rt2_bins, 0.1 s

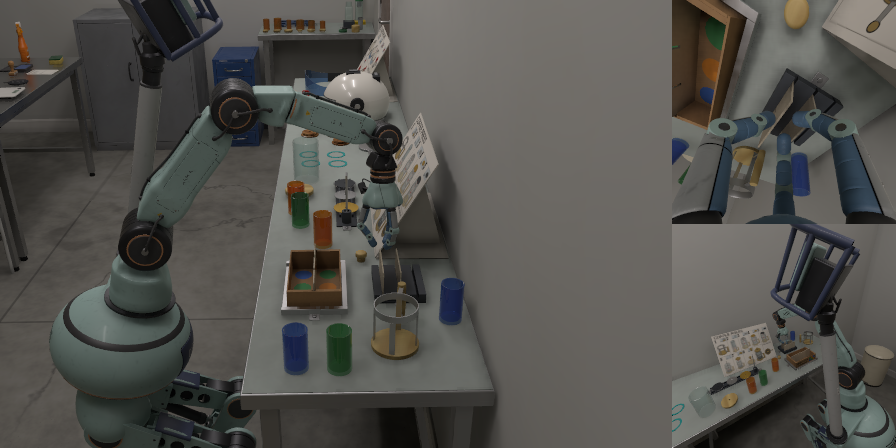R 523 2 107, -2 -17 -99, 100 -8 0, 24, tips 0 -20 146, 17 10 146, -17 10 147. Base. Camera 291 -1430 878, 8 89 -45, 100 -9 -1

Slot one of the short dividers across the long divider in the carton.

0 128 128 120 128 128 128 210 128 128 128 128 128 128 128 128 128 128 128 128
